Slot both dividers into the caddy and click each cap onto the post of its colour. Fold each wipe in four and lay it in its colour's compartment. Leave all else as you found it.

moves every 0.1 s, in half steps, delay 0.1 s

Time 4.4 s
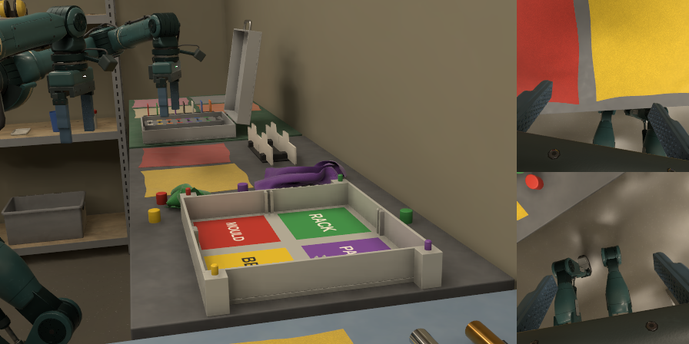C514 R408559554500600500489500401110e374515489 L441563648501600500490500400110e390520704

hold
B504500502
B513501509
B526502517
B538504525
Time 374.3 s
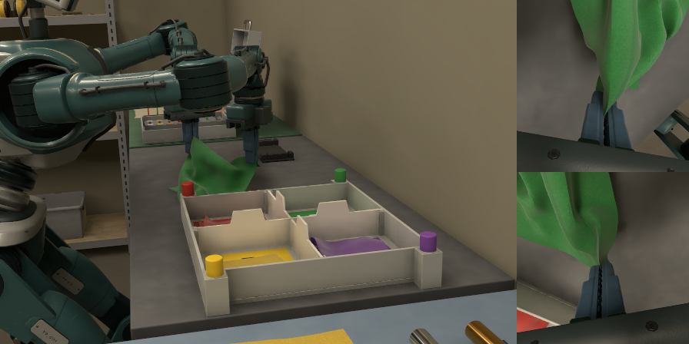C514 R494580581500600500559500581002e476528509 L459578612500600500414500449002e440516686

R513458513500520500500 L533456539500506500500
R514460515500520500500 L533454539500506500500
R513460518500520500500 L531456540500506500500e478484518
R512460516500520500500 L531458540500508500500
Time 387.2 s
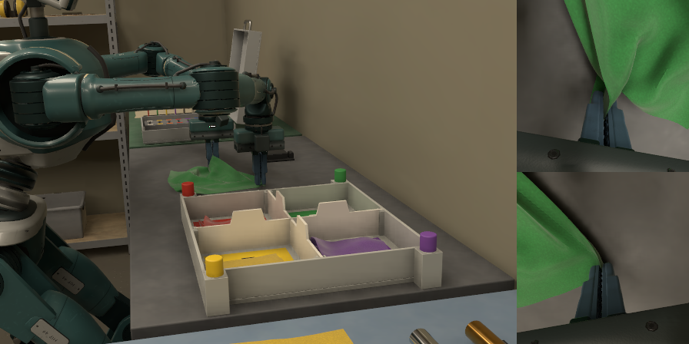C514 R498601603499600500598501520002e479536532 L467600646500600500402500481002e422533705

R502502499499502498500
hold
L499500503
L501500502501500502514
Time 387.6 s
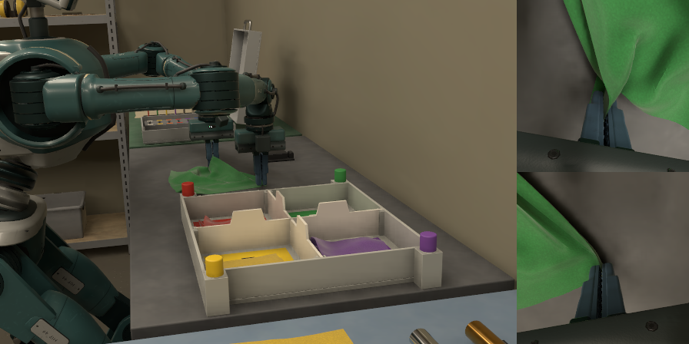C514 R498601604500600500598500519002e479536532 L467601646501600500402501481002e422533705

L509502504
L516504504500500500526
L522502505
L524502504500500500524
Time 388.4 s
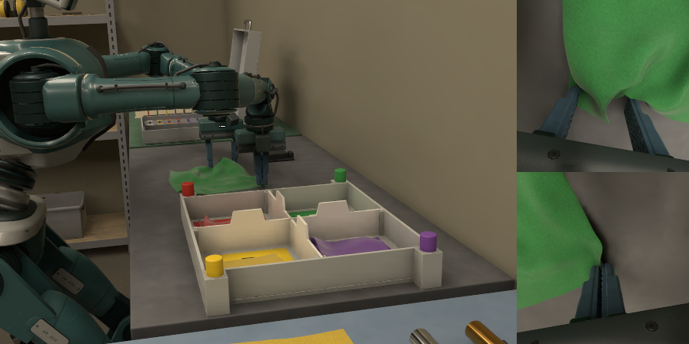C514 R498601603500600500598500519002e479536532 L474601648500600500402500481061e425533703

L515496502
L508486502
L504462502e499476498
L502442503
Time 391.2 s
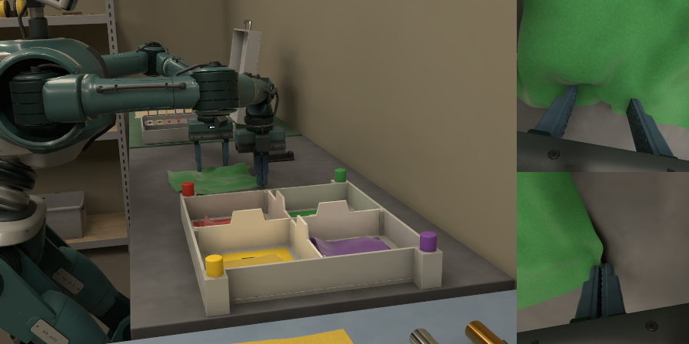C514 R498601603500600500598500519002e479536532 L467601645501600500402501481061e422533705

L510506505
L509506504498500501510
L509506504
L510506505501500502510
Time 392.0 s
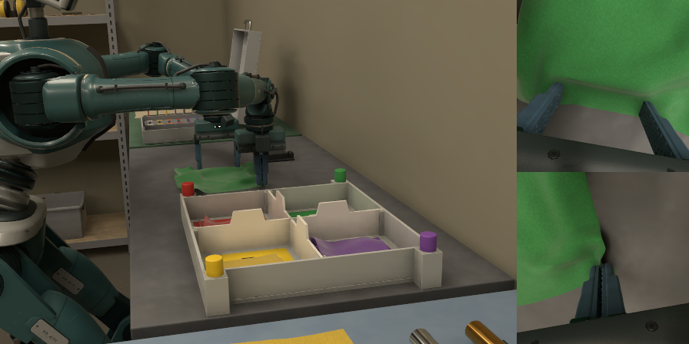C514 R498601603500600500598500519002e479536532 L471601647501600500402501481088e424533704

hold
R505504501500500500510 L500506507
R508506502500500500516 L498506513
R511504503 L498506515
R509502504500500500512 L496506516
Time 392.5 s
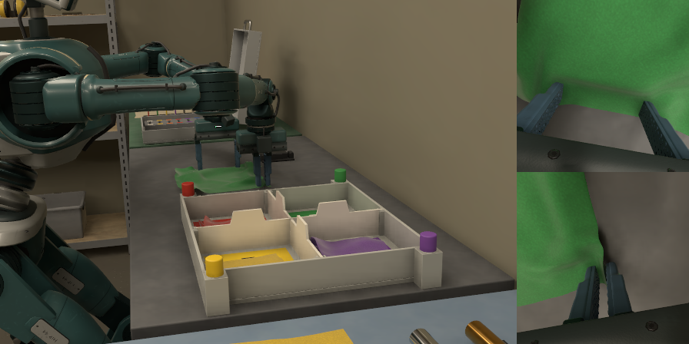C514 R499602603500600500598500519018e478536533 L471601648501600500402501481088e422533705

R511502503 L494506518
R511502503500500500510 L495504515
R511502503 L497500511
R508500502 L497496507499500503495
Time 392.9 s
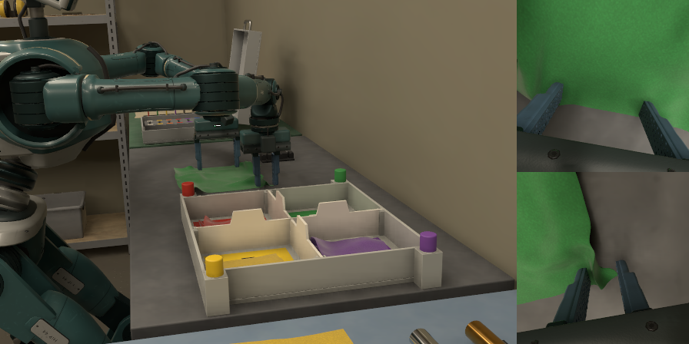C514 R501602604500600500598500519037e478537534 L470601651501600500402501481088e420533707

R508492502 L499488503
R507482500 L500482500500500500496
R504470500 L500480500
R499462498500500500506e500472500 L499480498500500500491
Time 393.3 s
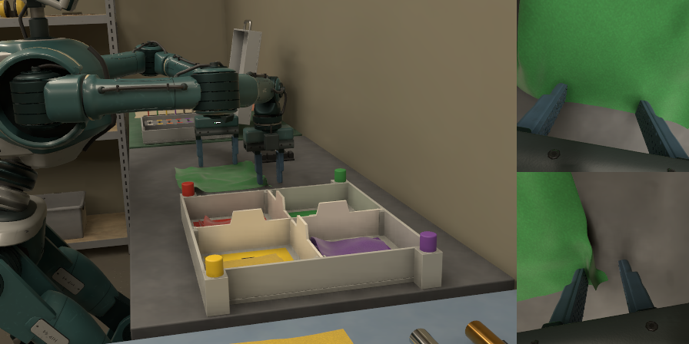C514 R503600604500600500598500519037e478535534 L470598652500600500402500481079e419532707

R490452499 L498474497e501482497
R479446496500500500505 L495466496500500500493
R461454493 L494464494
R445466494 L491466494500500500494
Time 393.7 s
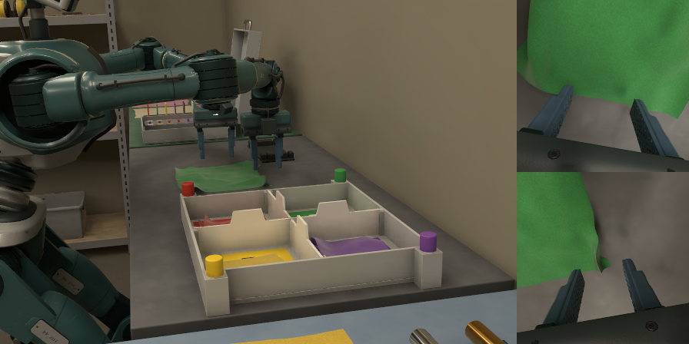C514 R500589604501600500598499519045e478529532 L469592651500600500402500481063e419529707

R432476492 L490466492
R429478491500500500504 L490466492500500500495
R428480490e498480480 L489468490
R431482490499500503500e497480488 L489468490
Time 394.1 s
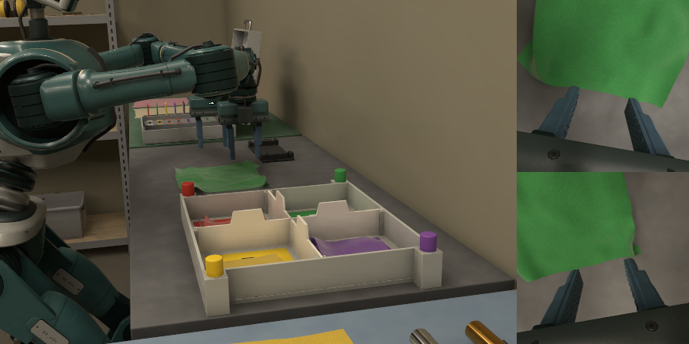C514 R485583602501600500598499519049e478525527 L467584649500600500402500481052e418526707

R444486492 L490474492
R459490494 L494482494
R480494498 L496490498
R494498501 L500498500500500500497
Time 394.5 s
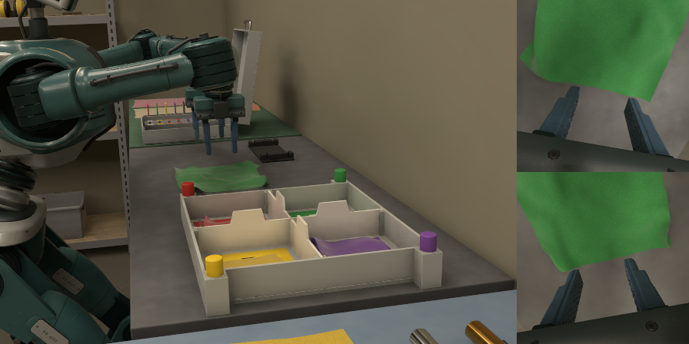C514 R474581600500600500598500519049e477523526 L465579648500600500402500481052e418524707

hold
hold
hold
hold
R508512502 L507512500
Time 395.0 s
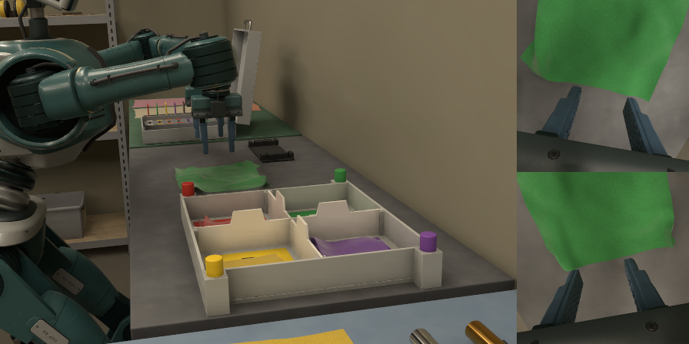C514 R474580601500600500598500519049e477523526 L465579648500600500402500481049e418524707

R518524503 L517524501
R529540506 L527540502
R535550507 L531550505
R529558506 L526558505
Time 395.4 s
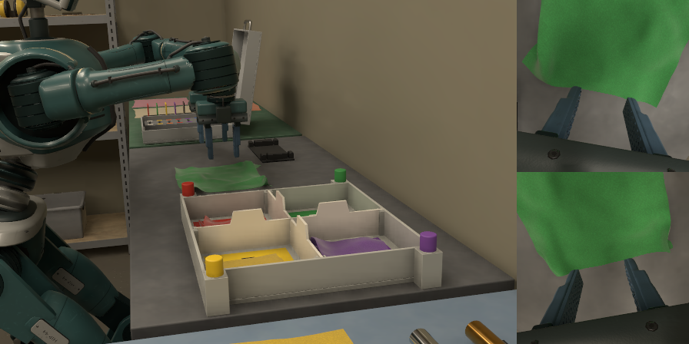C514 R479587601500600500598500519049e478528527 L469586648500600500402500481049e421527705

R518560506 L515560502
R508552502 L505550501
R503538501e500512504 L503538501e507510496
R500524500 L502524499
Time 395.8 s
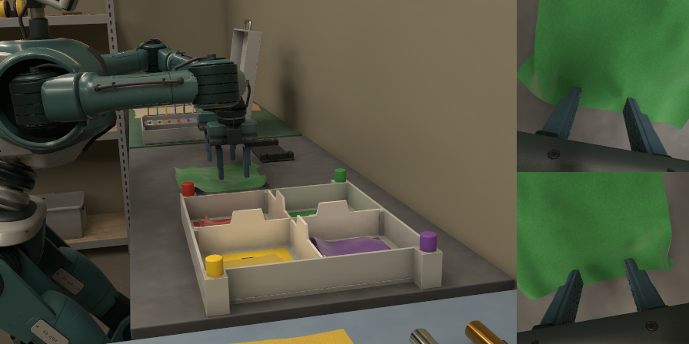C514 R482599602499600500598501519049e479533529 L472597649500600500402500481049e423532705

R501512502 L500512500
R500510500 L498508501
R500508500 L498510501
R500508500 L500510500
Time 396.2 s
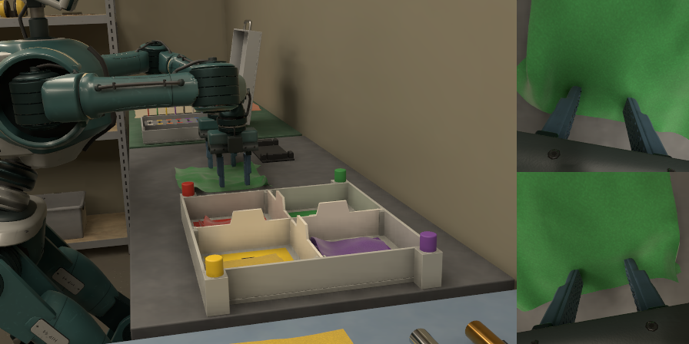C514 R482602602500600500598500519049e479534529 L472600649500600500402500481049e423533705

R500510500 L500508500
L500508500
hold
hold
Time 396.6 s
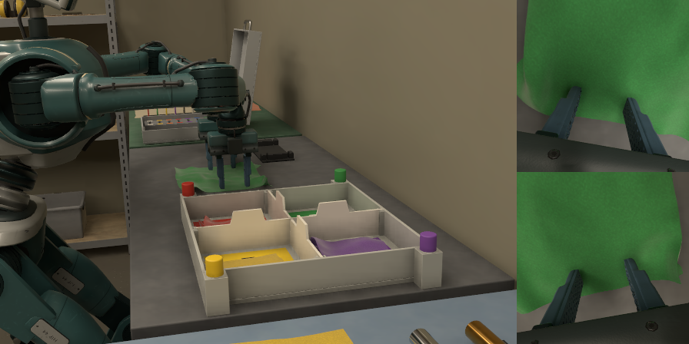C514 R482602602500600500598500519049e479534529 L472601649501600500402501481049e423533705

R500508500500500500496 L500508500501500502495
hold
hold
hold
R500508500500500500494 L500508500498500501495
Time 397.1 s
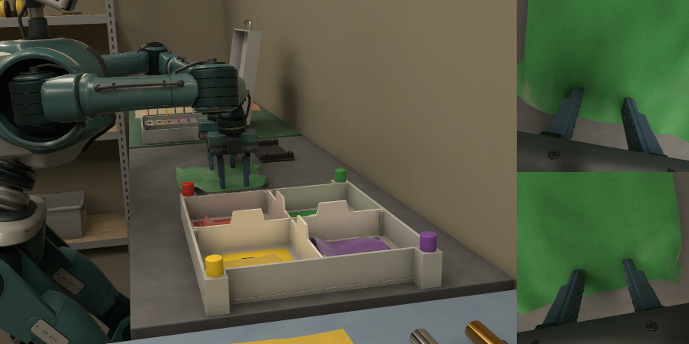C514 R482602602500600500598500519045e479534529 L473601649501600501402501481045e424533704

R500510500
hold
hold
R500510500500500500495 L498508501499500503494
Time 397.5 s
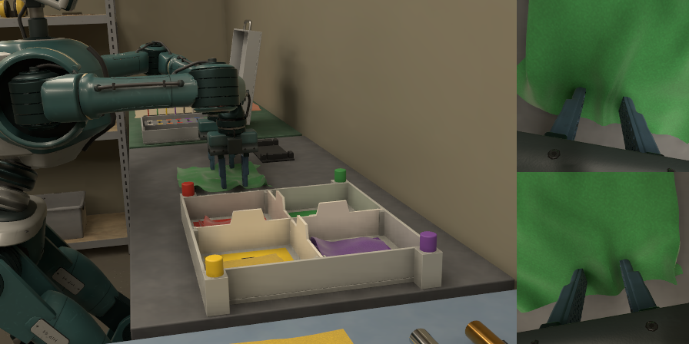C514 R482602602500600500598500519039e479534529 L473601649501600500402501481040e423533705

hold
R502508499
hold
R502508499500500500495 L498508501501500502496
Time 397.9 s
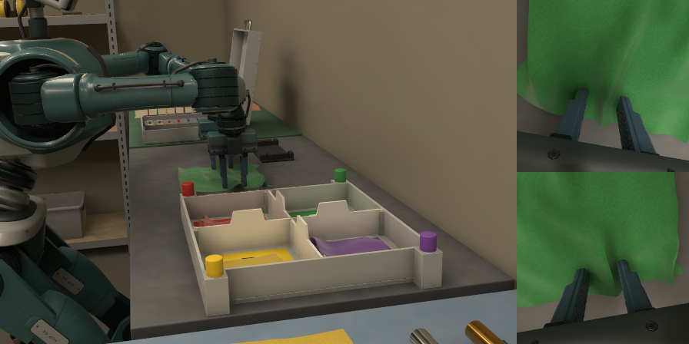C514 R482602602500600500598500519034e479534529 L473601649501600500402501481034e423533705

R500510500
hold
hold
R500510500500500500495 L500508500498500501494
hold
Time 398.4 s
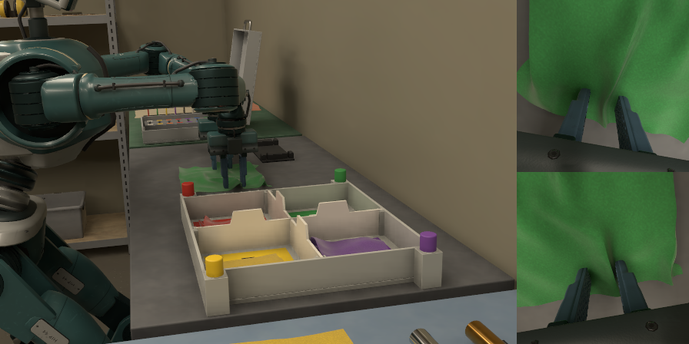C514 R482602602500600500598500519026e479534529 L473601649501600500402501481026e423533705

R502508499
hold
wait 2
R502508499500500500495 L498508501501500502495
R502510499
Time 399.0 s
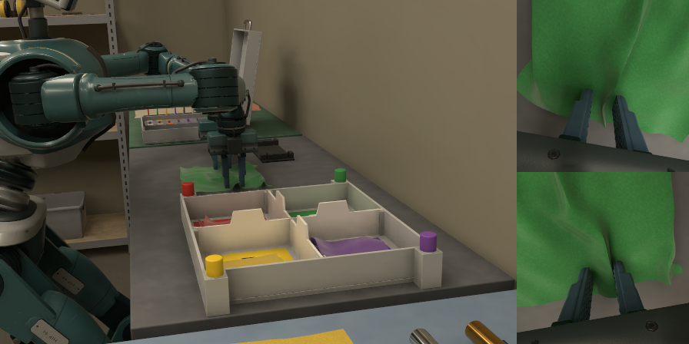C514 R482602602500600500598500519022e479534529 L473601649501600500402501481020e423533705

hold
hold
R499510498500500500494 L500508500498500501495
hold
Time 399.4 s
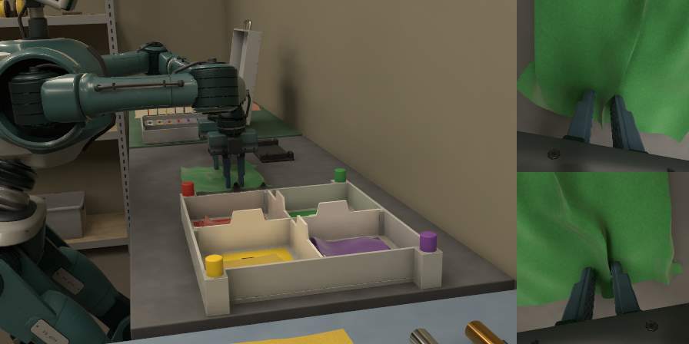C514 R482602602500600500598500519014e479534529 L473601649501600500402501481015e423533705

R502508499
hold
R502508499501500502496 L498508501501500502495
R500510500
hold
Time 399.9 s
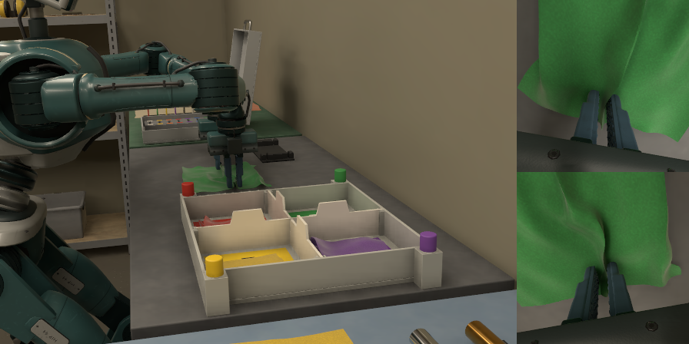C514 R482602602500600500598500519012e479535529 L473601649501600500402501481010e424533704

hold
R499510498500500500495 L498508501498500501497
L498508501498500501497
R502508499
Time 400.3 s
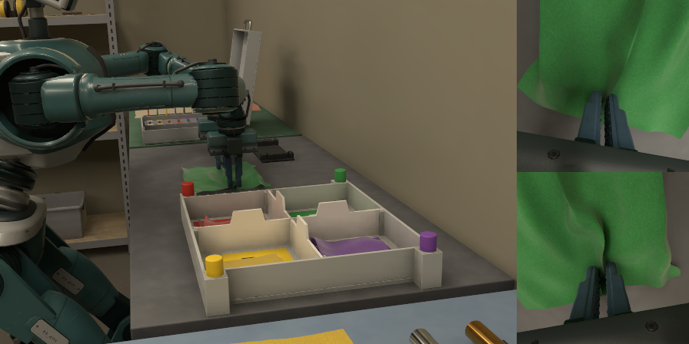C514 R482602602500600501598499519009e479534529 L473601649501600500402501481006e423533705

R502508499498500501500 L500508500
R502508499498500501495 L500508500501500502500
hold
R501512497
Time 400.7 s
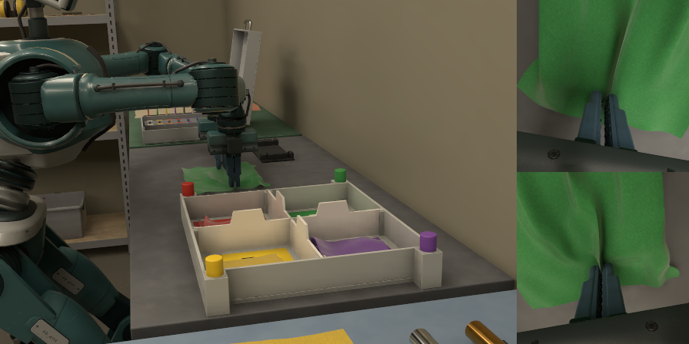C514 R482602603500600500598500519003e479535529 L473601649501600500402501481006e423533705

hold
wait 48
R501502497 L500500500
R501494497 L500492500
R502482499 L501480502500500500495
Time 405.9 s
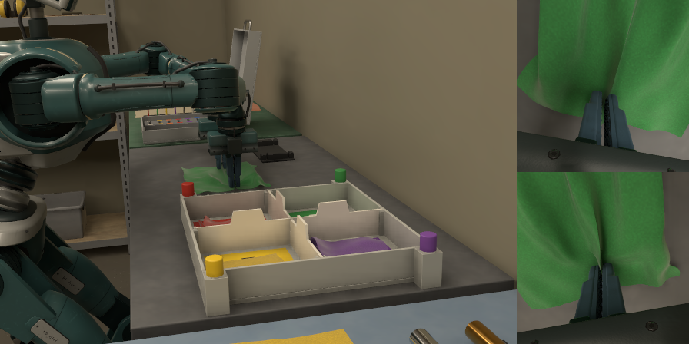C514 R482602602500600500598500519003e479534529 L473600649500600500402500481005e423533705

R502470499 L503470501
R503466501 L503468501
R505466501 L505468501
R505468501 L508468502
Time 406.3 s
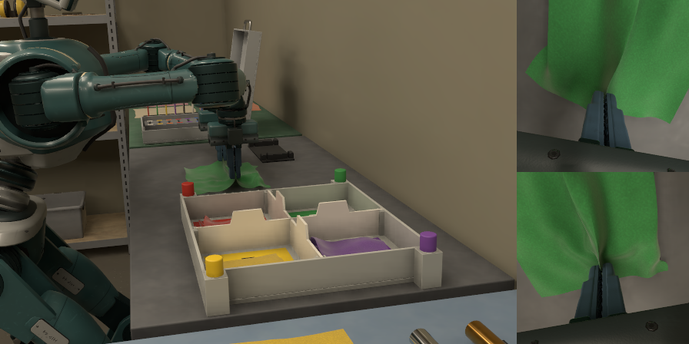C514 R483595602500600500598500519003e478531528 L473593649501600500402500481002e423530705

R507468500 L508468502
R510470501 L510470501
R512472500 L513470502e504484495
R513472502 L514472503e504484495
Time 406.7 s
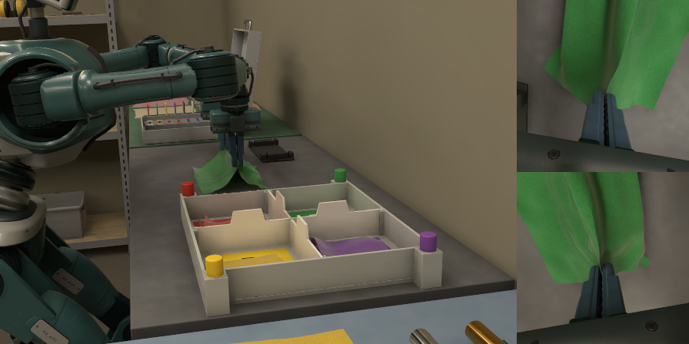C514 R485588603500600500598500519003e478528528 L475587649500600500402500481002e423527704

R514470503 L514472503e504486495
R514470503 L516470504e504488495
R514472503 L516472504e508484490
R515472502 L515472502e508486490
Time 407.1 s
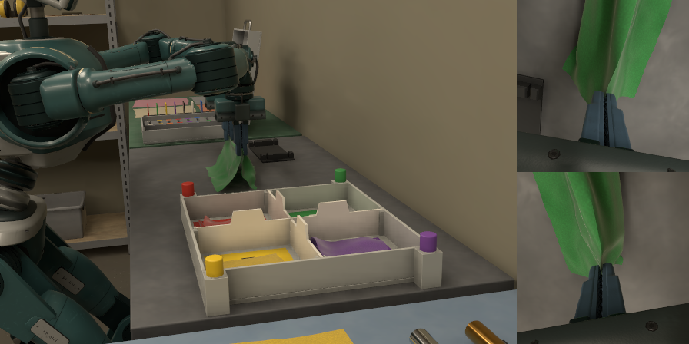C514 R488582603500600500598500519003e478525529 L479580650500600500402500481002e424524703

R515470502 L515470502
R514470503e496478505 L516470504
R514472503e496480505 L516470504
R513472502 L514472503
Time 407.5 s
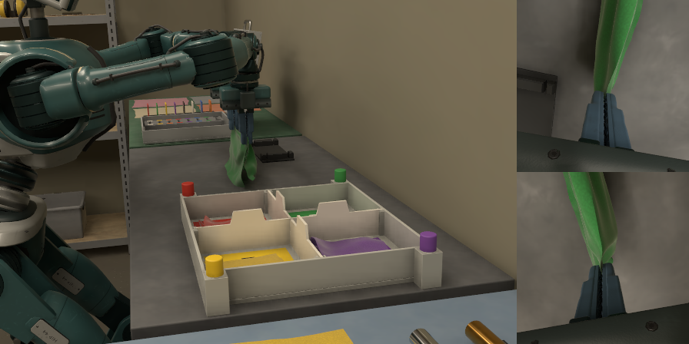C514 R491575604500600500598500519003e477521531 L482574651500600500402500481002e426522701

R513472502 L514472503
R513476502 L513476502
R510484501 L508484502
L504492500
